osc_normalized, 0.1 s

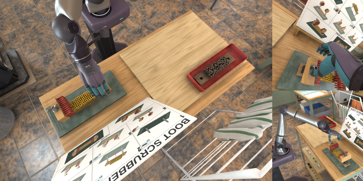R 538 -239 141, 0 0 -100, 99 -14 0, 68, tips 15 5 124, 21 89 126, 4 89 125, -13 89 122, -27 89 109. Base. Camera 783 -242 660, -26 19 -95, 57 82 1

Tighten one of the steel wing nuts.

[0.000, 0.000, 0.000, 0.000, 0.000, 0.000, -0.42, 0.000, 0.000, 0.000, 0.000, 0.000, 0.000, 0.000, 0.000, 0.000, 0.000, 0.000, 0.000, 0.000, 0.000, 0.000, 0.000, 0.000, 0.000]
